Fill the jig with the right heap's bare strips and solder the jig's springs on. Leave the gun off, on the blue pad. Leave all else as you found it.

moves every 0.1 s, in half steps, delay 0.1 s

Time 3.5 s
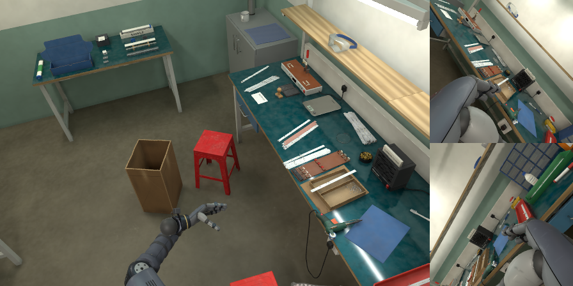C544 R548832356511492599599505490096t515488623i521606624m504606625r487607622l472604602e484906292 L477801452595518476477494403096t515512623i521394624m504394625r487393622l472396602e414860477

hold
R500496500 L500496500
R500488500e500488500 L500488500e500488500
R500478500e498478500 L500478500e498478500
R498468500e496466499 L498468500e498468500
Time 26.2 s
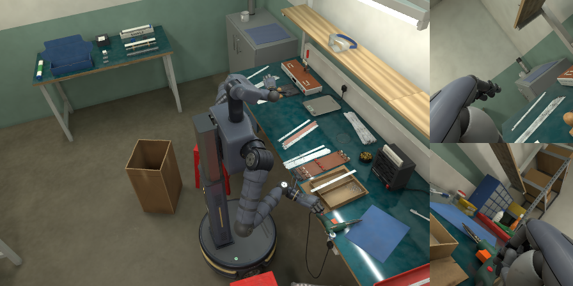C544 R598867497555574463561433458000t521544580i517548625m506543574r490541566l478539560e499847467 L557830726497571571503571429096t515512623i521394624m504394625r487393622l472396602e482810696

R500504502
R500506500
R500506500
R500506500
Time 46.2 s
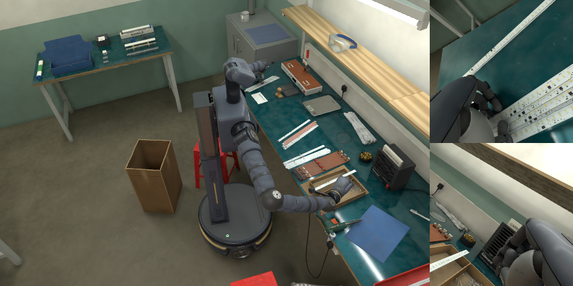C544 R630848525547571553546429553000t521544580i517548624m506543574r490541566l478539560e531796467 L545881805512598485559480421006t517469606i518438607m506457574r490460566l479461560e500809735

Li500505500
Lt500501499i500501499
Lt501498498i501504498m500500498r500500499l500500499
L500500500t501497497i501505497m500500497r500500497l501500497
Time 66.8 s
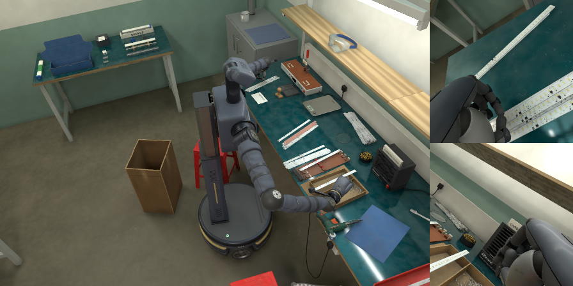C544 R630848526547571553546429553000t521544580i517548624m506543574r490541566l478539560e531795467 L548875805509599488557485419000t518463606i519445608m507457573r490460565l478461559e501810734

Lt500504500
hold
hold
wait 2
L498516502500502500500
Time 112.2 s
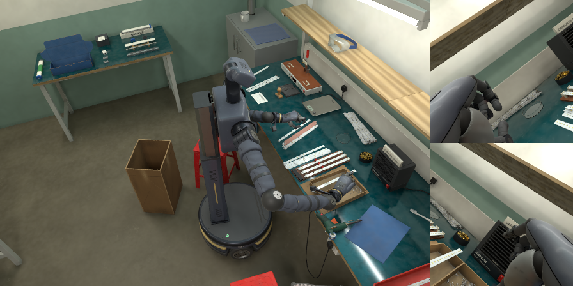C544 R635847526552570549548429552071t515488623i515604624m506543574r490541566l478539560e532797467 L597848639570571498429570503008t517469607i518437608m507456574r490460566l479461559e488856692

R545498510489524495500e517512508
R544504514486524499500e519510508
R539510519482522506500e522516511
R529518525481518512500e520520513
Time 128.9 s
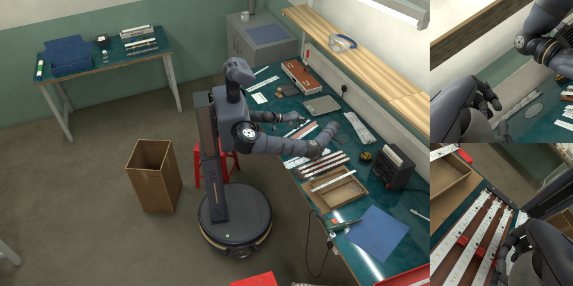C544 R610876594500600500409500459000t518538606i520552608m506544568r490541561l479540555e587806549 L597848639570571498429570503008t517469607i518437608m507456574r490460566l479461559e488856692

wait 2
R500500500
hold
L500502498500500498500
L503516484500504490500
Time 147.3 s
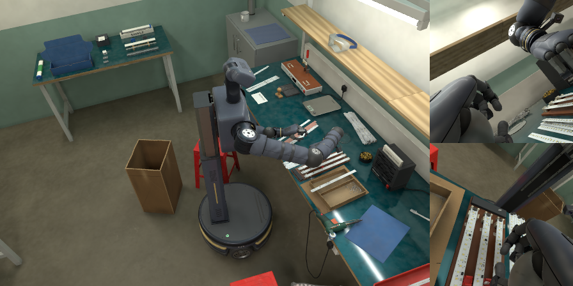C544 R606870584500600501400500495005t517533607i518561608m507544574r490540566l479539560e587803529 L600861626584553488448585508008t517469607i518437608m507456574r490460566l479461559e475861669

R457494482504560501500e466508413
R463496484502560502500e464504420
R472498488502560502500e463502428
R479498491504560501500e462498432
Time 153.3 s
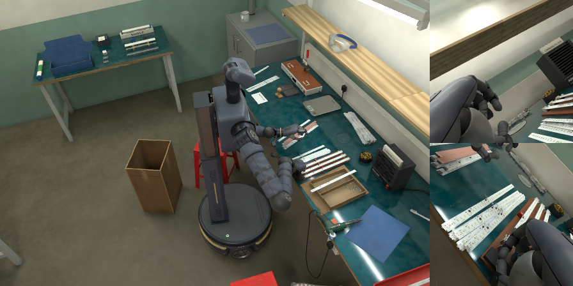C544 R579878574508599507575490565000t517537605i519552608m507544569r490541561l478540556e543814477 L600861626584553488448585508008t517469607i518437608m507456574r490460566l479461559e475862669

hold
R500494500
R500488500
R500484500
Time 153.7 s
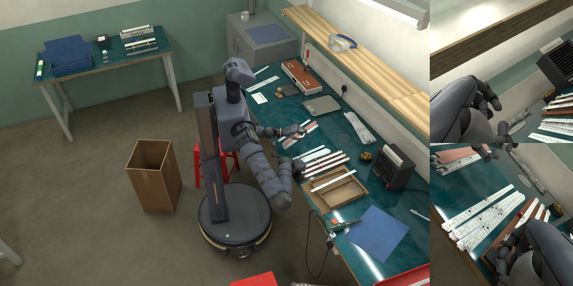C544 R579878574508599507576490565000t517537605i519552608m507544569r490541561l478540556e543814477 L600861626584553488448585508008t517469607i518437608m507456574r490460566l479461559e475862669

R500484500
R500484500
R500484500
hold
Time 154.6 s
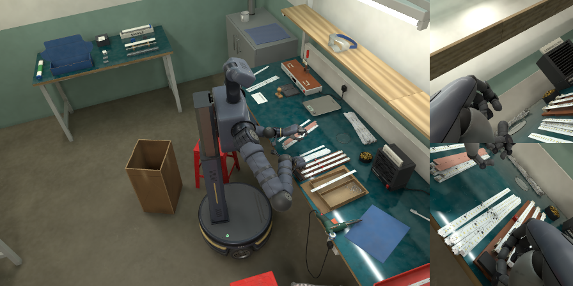C544 R579873574508599507575490565000t517537605i519552608m507544569r490541561l478540556e543812476 L600861626584553488448585508008t517469607i518437608m507456574r490460566l479461559e475862669

R517496506498460500500
R523496505498450500500
R524496503498448498500e530456503
R521494505498450498500
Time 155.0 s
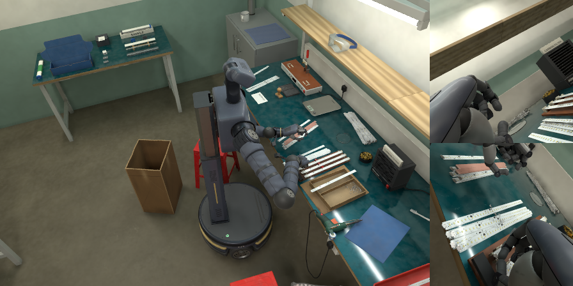C544 R583873575506600507553490584000t517537605i519552608m507544569r490541561l478540556e546807476 L600861626584553488448585508008t517469607i518437608m507456574r490460566l479461559e475862669

R523494505498450500500
R523496507498450500500
R523498505497450497500
R521498505496448499500
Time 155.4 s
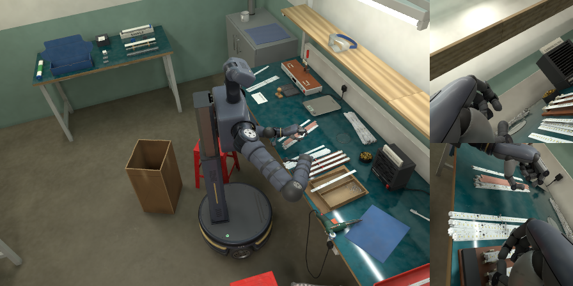C544 R588872576505600508519491598000t517537605i519552608m507544569r490541561l478540556e555798479 L600861626584553488448585508008t517469607i518437608m507456574r490460566l479461559e475861669

R521496507498448500500
R521496507498448500500
R519500506498448500500
R521498507498448500500
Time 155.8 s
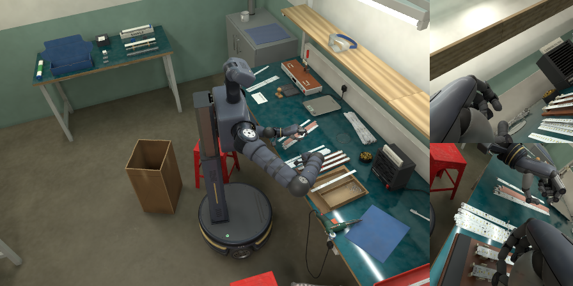C544 R593871577503600507481494598000t517537605i519552608m507544569r490541561l478540556e562798485 L600861626584553488448585508008t517469607i518437608m507456574r490460566l479461559e475861669

R523498507498450500500
R523498507498450498500
R521500507498450498500
R521500507497450497500
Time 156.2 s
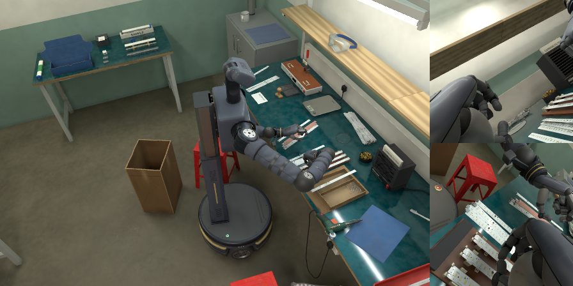C544 R598871579501600507446495584000t517537605i519552608m507544569r490541561l478540556e570801494 L600861626584553488448585508008t517469607i518437608m507456574r490460566l479461559e475861669

R523500505496450499500e540498558
R523500505496450499500e540494560
R523502507497450497500
R521502507497450497500
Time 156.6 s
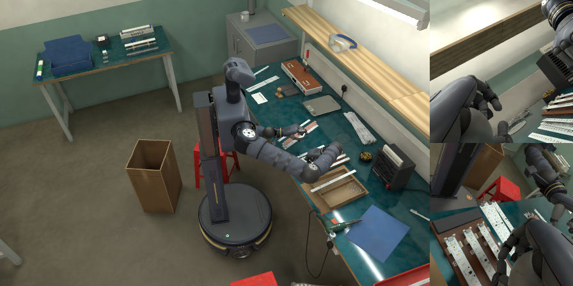C544 R602871580500600505418497558000t517537605i519552608m507544569r490541561l478540556e578801506 L600861626584553488448585508008t517469607i518437608m507456574r490460566l479461559e475861669

R521500505498450500500
R521502505496450499500
R523502507497450497500
R523502507497448497500e521490564
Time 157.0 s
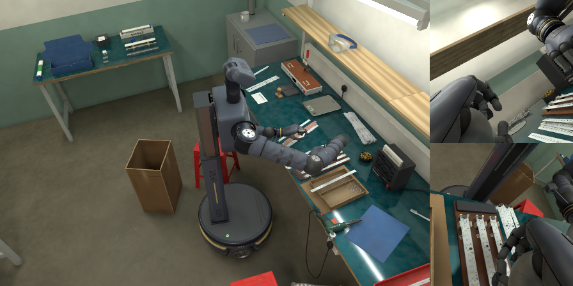C544 R607872581499600504403498523000t517537605i519552608m507544569r490541561l478540556e584802519 L600861626584553488448585508008t517469607i518437608m507456574r490460566l479461559e475862669

R523502507496450499500e518488565
R521504507496450499500
R521504505497450497500
R521504505498450498500
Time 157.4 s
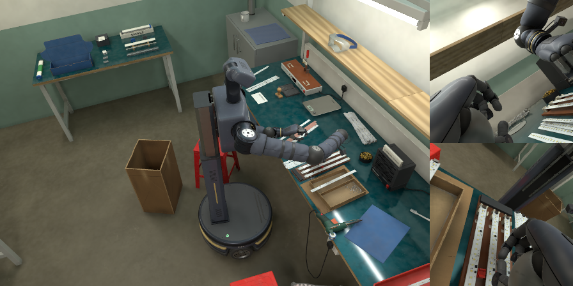C544 R612872582499600501401499485000t517537605i519552608m507544569r490541561l478540556e588800533 L600861626584553488448585508008t517469607i518437608m507456574r490460566l479461559e475861669

R519504506498454498500
R511502505498470500500
hold
hold
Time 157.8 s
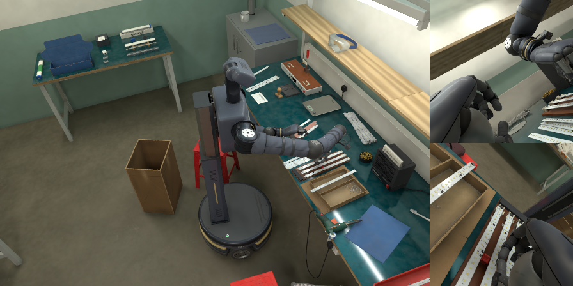C544 R615873583500600500409500459000t517537605i519552608m507544569r490541561l478540556e589800542 L600861626584553488448585508008t517469607i518437608m507456574r490460566l479461559e475861669

R500500500
R500502498
R504506493
R505510487
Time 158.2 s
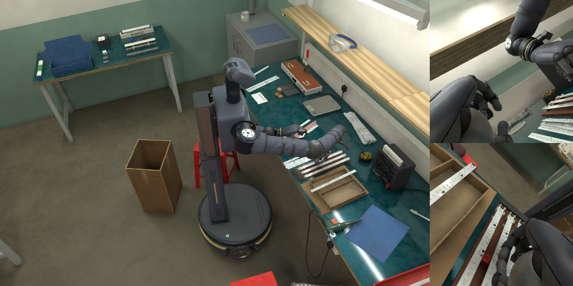C544 R616873583500600500409500459000t517537605i519552608m507544569r490541561l478540556e589800542 L600861626584553488448585508008t517469607i518437608m507456574r490460566l479461559e475861669

R504512482
R504512482
R502510490
R500508498
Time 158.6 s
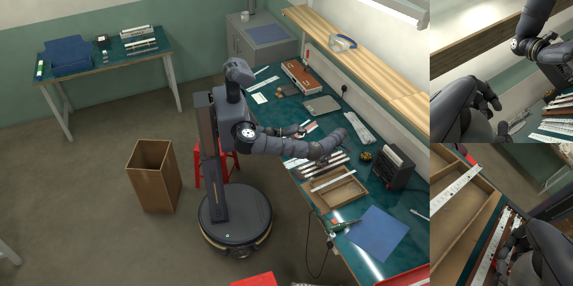C544 R617876579500600500409500459000t517537605i519552608m507544569r490541561l478540556e589801540 L600861626584553488448585508008t517469607i518437608m507456574r490460566l479461559e475861669

R500504500
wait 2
R500500498
R502502498
hold
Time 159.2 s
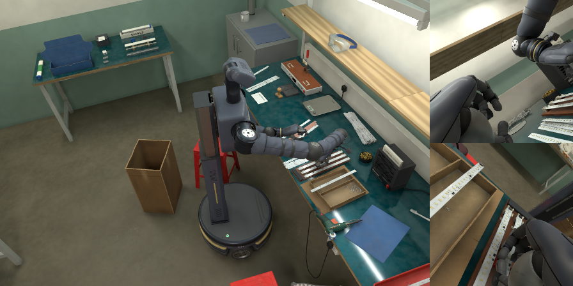C544 R617876579500600500409500459000t517537605i519552608m507544569r490541561l478540556e589802540 L600861626584553488448585508008t517469607i518437608m507456574r490460566l479461559e475861669

R500504500
hold
hold
hold
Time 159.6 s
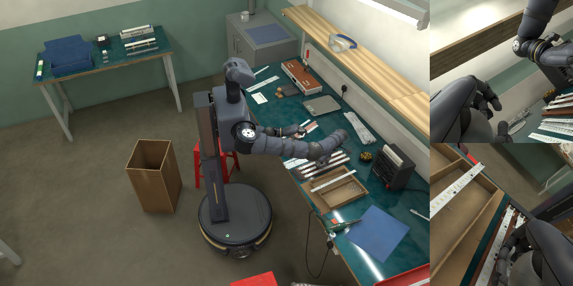C544 R617877579500600500409500459000t517537605i519552608m507544569r490541561l478540556e588802541 L600861626584553488448585508008t517469607i518437608m507456574r490460566l479461559e475861669

Rt500501500i500499500
Rt500499500i500499500
Rt500498500i500502500
Rt500497500i500503499
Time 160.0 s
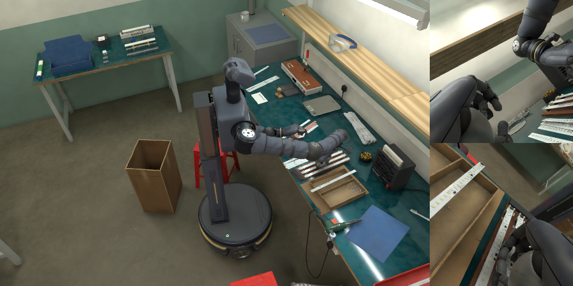C544 R617877579500600500409500459000t517536606i519551608m507544569r490541561l478540556e588802541 L600861626584553488448585508008t517469607i518437608m507456574r490460566l479461559e475861669

Ri499506500m500500501r500500501l500500501
Rt500500501i499506500m500500502r500500502l500500502
R500496500m500499503e500490498
R500490500m499499503r500500502l501500502
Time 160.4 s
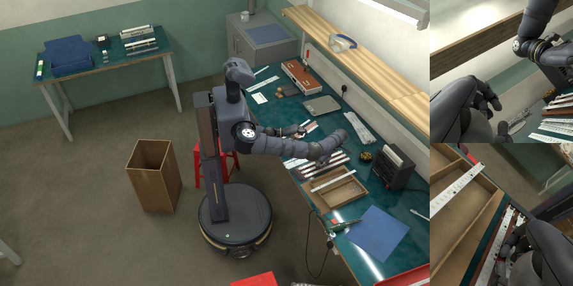C544 R617877579500600500409500459002t517534606i518558607m507544570r490541563l478540557e588802541 L600861626584553488448585508008t517469607i518437608m507456574r490460566l479461559e475861669

R500490500m499500502r500500502
Rm500500502r500500502
Rl500500501
Rr500500501
hold
R500490498500508498500t501498500i500502500
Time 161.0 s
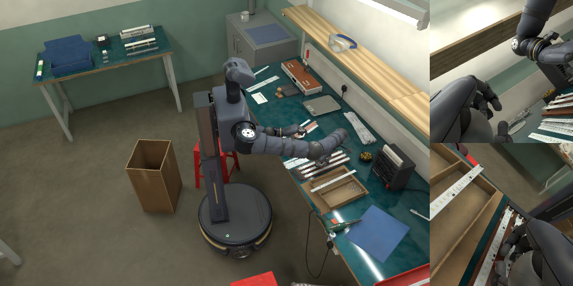C544 R617876579500600500409500459001t517535606i518559607m507543574r490541565l478539559e589800540 L600861626584553488448585508008t517469607i518437608m507456574r490460566l479461559e475861669

R503476497500522498500
R503474495500538500500t500498500
R503482495500550500500
R503490497500558500500
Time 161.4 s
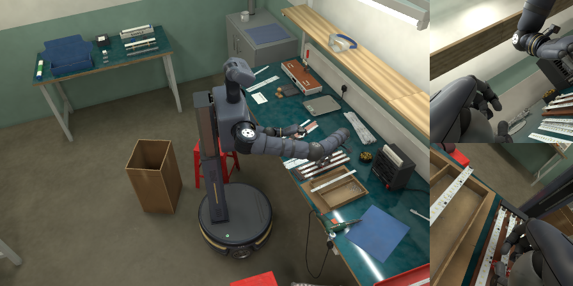C544 R617872578501600500403501474004t518533606i518561607m507543574r490541566l478539559e589799537 L600861626584553488448585508008t517469607i518437608m507456574r490460566l479461559e475861669

R505494497500560500500e492500461
R505494495502560500500
R505492495502562500500
R503492495500562500500
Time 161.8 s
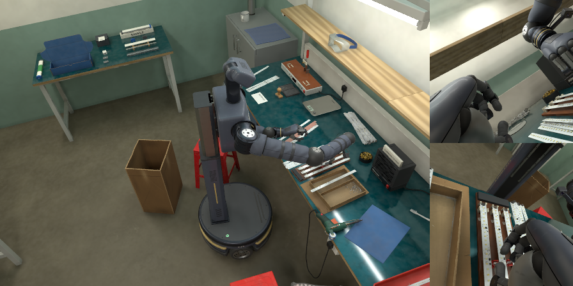C544 R618870578501600500402501518004t518533606i518561607m507543574r490541566l478539559e587800529 L600861626584553488448585508008t517469607i518437608m507456574r490460566l479461559e475861669

R503492495500560500500e485492446
R503494495502560500500
R505494495502560498500
R506496493500560498500
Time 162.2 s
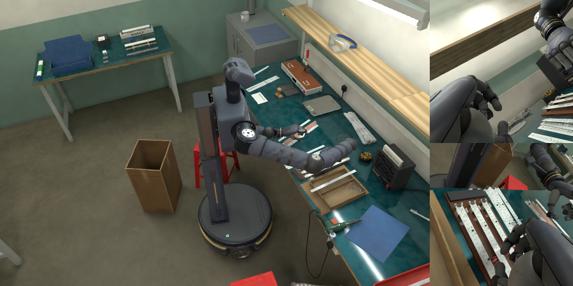C544 R619869577500600500420500560004t518533606i518561607m507543574r490541566l478539559e584799517 L600861626584553488448585508008t517469607i518437608m507456574r490460566l479461559e475861669

R506496493500560500500
R505496495502560500500e473492447
R503496497502560500500
R503498495500562500500
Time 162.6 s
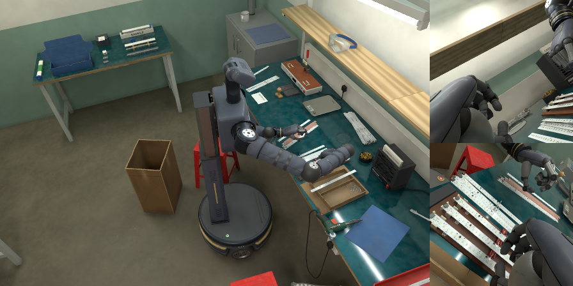C544 R620868575500600500455500589004t518533606i518561607m507543574r490541566l478539559e579799505 L600861626584553488448585508008t517469607i518437608m507456574r490460566l479461559e475861669

R503498495500562500500
R503498495500560498500
R503498497500560498500e479478467
R505498497502560500500
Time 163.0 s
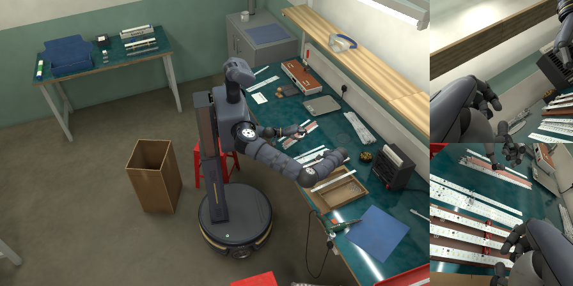C544 R621867574501600499499501600004t517533606i518561607m507543574r490541566l478539559e573797495 L600861626584553488448585508008t517469607i518437608m507456574r490460566l479461559e475861669

R505498497502562500500
R503500495500560500500
R503500497500558500500e490492488
R505500497500560500500
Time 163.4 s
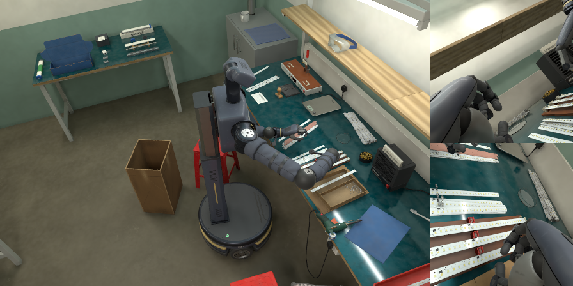C544 R622867573501600500543500590004t517533606i518561607m507543574r490541566l478539559e570792490 L600861626584553488448585508008t517469607i518437608m507456574r490460566l479461559e475861669

R505500495500562500500
R507498495502550498500
R503500497502526498500
R502500498500508500500
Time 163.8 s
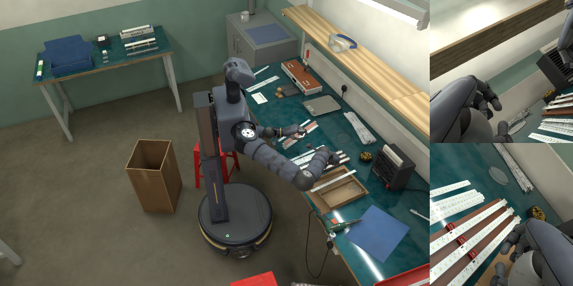C544 R623867572500600500575500566004t517533606i518561607m507543574r490541566l478539559e568794489 L600861626584553488448585508008t517469607i518437608m507456574r490460566l479461559e475861669

hold
hold
Rt500499501i499501502m500500501
Rt500494507i499509511m499502508
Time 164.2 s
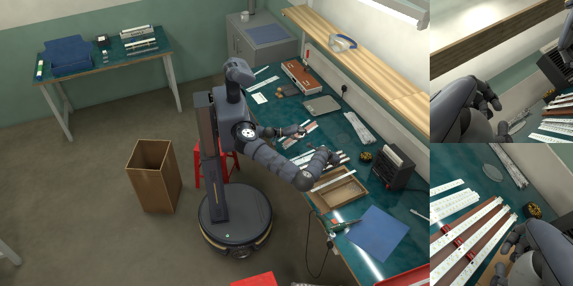C544 R623867572500600500578500563004t517533606i518561608m507543574r490541566l478539559e568794489 L600861626584553488448585508008t517469607i518437608m507456574r490460566l479461559e475861669

Rt500482516i498524517m498511532
Rt501468517i502535514m498539547
Rt499466509i505532504m499552539
Rt498474500i506518499m500546517
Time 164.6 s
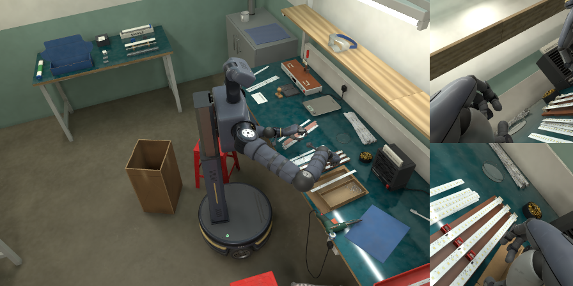C544 R623867572500600500578500563058t518507625i518594626m504567618r490541566l478539559e568794489 L600861626584553488448585508008t517469607i518437608m507456574r490460566l479461559e475861669

Rt497487497i505508498m502528502
Rm502513499
hold
Rt500499500
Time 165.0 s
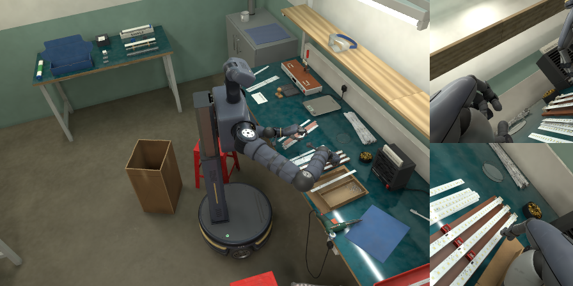C544 R623867572500600500578500563096t515488623i523603625m506605625r490541566l478539559e568794489 L600861626584553488448585508008t517469607i518437608m507456574r490460566l479461559e475861669

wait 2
R495486460504524499500t500514502i500494500m500492500 L496484501500506502500
R491472420509550496500t500517501i500490500m500487500 L490468500501512504500
R489468403511558494500t500515501i500490500m500487500 L486460499501512504500
R489470403511558496500t500511500i500490499m500488500 L486462499501512504500
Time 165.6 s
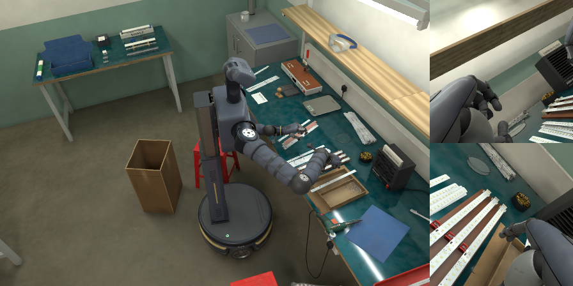C544 R623864564502600503588497548083t515499625i523596626m506598625r490541566l478539559e562794483 L599857626583554485447584510008t517469607i518437608m507456574r490460566l479461559e477861676

R490476406511558496500i500489500m500489500 L488464499501514504500
R492480406511558496500t500505500i500495500m500495500 L490466500501512504500
R490484406509558496500t500499500m500499500 L492478500
R488486405509558496500t500509500i500496500m500496500r500500499 L496492499500502500500
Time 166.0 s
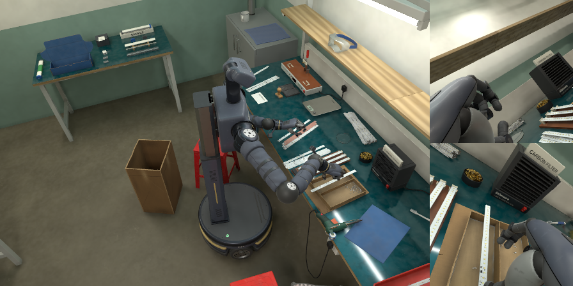C544 R621859543508599510599491506060t515510624i523584625m506585625r490541566l478539559e547793473 L596850626579557478445582516008t517469607i518437608m507456574r490460566l479461559e484856692

R488490405511556496500t500502500i500497500m500497500r500499500 L498500498500502500500
R492494406511556496500t500510499i500495500m500495499r500500499
R492500408511558496500t500497500i500501500m500500501r500500501
R490502408511558496500i500501500m500501501
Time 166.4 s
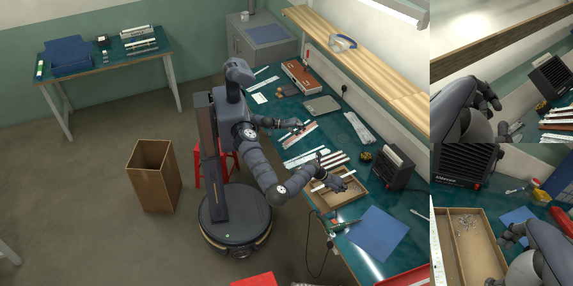C544 R619856523516598512592490463052t515515624i523581625m506581625r490540565l478539559e536790468 L596849625579557477445582517008t517469607i518437608m507456574r490460566l479461559e485856693

R490506408509558496500
R490508408509558496500
R490512408511558496500
R492516408511556496500
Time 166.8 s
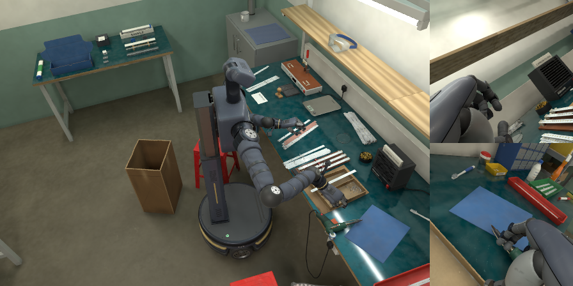C544 R617857502524596511567492426056t515512625i523582625m506582626r490540566l478539559e530787466 L596849625579557477445582517008t517469607i518437608m507456574r490460566l479461559e485856693

R490520408509556496500
R490520416509554496500
R493512447505534497500
hold
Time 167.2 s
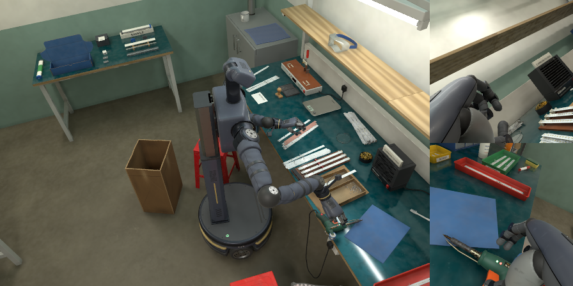C544 R615861482531595507531497405056t515511625i523582625m506582626r490540566l478539559e528787465 L596849625579557477445582517008t517469607i518437608m507456574r490460566l479461559e485856693

R500500500 L500500502
R502500502500500500500
R502504502t500501500m500499500
R510524502t500506500i500497500m500496499r500500499
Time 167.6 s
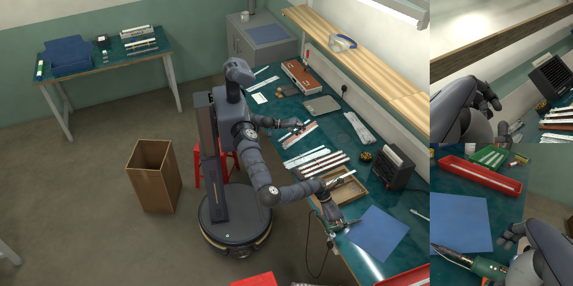C544 R615862480532594506526497403056t515511625i523582625m506582626r490540566l478539559e528787465 L596849626579557477445582516008t517469607i518437608m507456574r490460566l479461559e485856693

R518544502500498498500t500501500i500499500m500499500r500499500e527510506
R520546502t500507499i500496500m500496499r500500499e527510508
R516534503t500499500i501500500m500501500r500500501
R509532504m500501500
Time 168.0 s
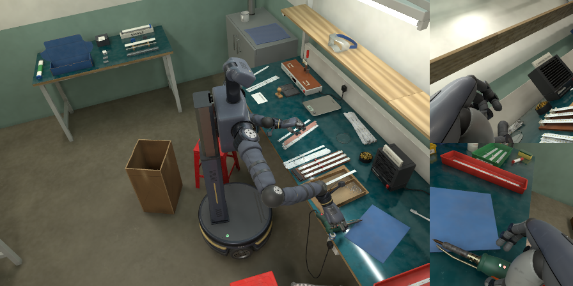C544 R618869481533594507527497404050t515515624i523580625m506580625r490540566l478539559e533789466 L596849626579557477445582517008t517469607i518437608m507456574r490460566l479461559e485855693

R508528502i500501500
R506518501
hold
hold
